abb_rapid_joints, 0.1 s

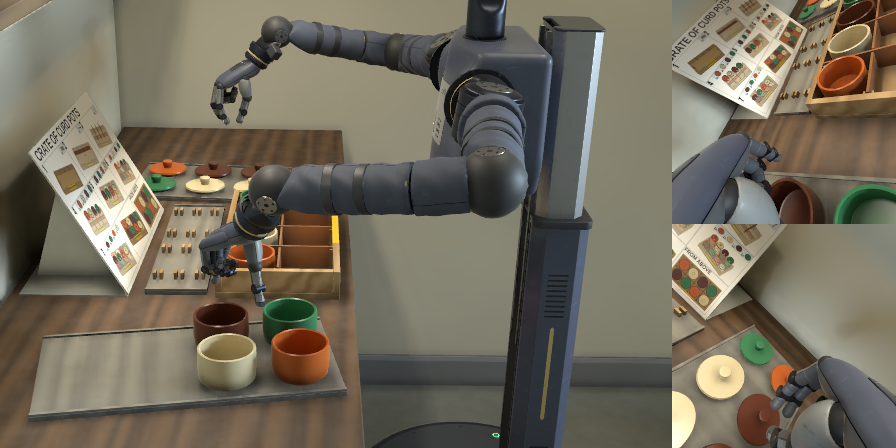R joints 54 73 -45 100 75 -65 12, 557 -407 153, 1 1 -100, 98 19 1, 15, tips 15 32 125, 24 61 125, 6 62 125, -10 40 66, -21 39 60. L joints 98 86 -107 105 109 -49 -35, 472 391 97, 0 0 -100, -71 70 0, 66, tips 15 8 124, 15 -102 125, 7 -44 74, -10 -40 66, -21 -39 59. Torso joints 657. Base. Camera 326 1789 762, -1 -93 -37, -100 0 2
T_ROB_R: MoveAbsJ [54.3,73.4,-45.1,99.8,75.2,-64.8,11.6], vmax, fine, tool0;
T_ROB_R: g_MoveTo 14.6;
T_ROB_R: Set_thumb [15.0,31.9,124.8];
T_ROB_R: Set_index [24.3,61.2,125.1];
T_ROB_R: Set_middle [6.1,61.6,125.5];
T_ROB_R: Set_ring [-9.6,40.0,65.9];
T_ROB_R: Set_little [-21.1,39.4,59.8];
T_ROB_L: MoveAbsJ [98.3,86.4,-106.8,104.9,108.7,-49.2,-34.7], vmax, fine, tool0;
T_ROB_L: g_MoveTo 66.4;
T_ROB_L: Set_thumb [14.9,8.4,124.2];
T_ROB_L: Set_index [15.2,-102.0,124.9];
T_ROB_L: Set_middle [6.6,-43.9,73.8];
T_ROB_L: Set_ring [-10.2,-40.3,65.9];
T_ROB_L: Set_little [-21.5,-39.2,59.4];
Set_torso [657.3];
Set_base [0.0,0.0,0.0];

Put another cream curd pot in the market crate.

T_ROB_R: g_MoveTo 15.0;
T_ROB_R: Set_thumb [15.1,31.5,124.8];
T_ROB_R: Set_index [24.5,61.4,125.1];
T_ROB_R: Set_middle [6.0,62.1,125.4];
T_ROB_R: Set_ring [-9.6,39.9,65.8];
T_ROB_R: Set_little [-20.9,39.5,59.8];
T_ROB_L: MoveAbsJ [96.9,87.8,-105.2,96.9,114.9,-53.1,-45.7], vmax, fine, tool0;
T_ROB_L: g_MoveTo 66.3;
T_ROB_L: Set_thumb [14.9,7.8,123.9];
T_ROB_L: Set_index [15.2,-101.6,125.2];
T_ROB_L: Set_middle [6.6,-43.9,73.9];
T_ROB_L: Set_ring [-10.2,-40.3,66.0];
T_ROB_L: Set_little [-21.6,-39.2,58.9];
Set_base [0.1,0.0,0.0];
